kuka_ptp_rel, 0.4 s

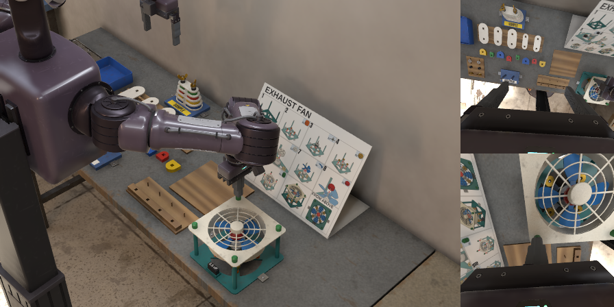R joints 83 55 -109 104 -66 -11 52, 425 -256 144, 1 0 -100, -100 8 -1, 0. L joints 136 20 -124 90 -75 42 153, 508 115 468, 0 0 -100, 0 -100 0, 110. Torso joints 924. Base. Camera -576 -1173 1452, 55 52 -65, 68 -73 -1

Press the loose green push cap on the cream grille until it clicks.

R: PTP_REL {A1 -0.65, A2 -0.54, A3 -0.13, A4 -1.12, A5 0.64, A6 0.03, A7 -0.56}
L: PTP_REL {A1 -0.25, A2 -0.49, A3 -0.30, A4 -0.86, A5 0.01, A6 0.27, A7 -0.47}
SET_base({forward 0.0, left -0.1, turn_left -0.04})
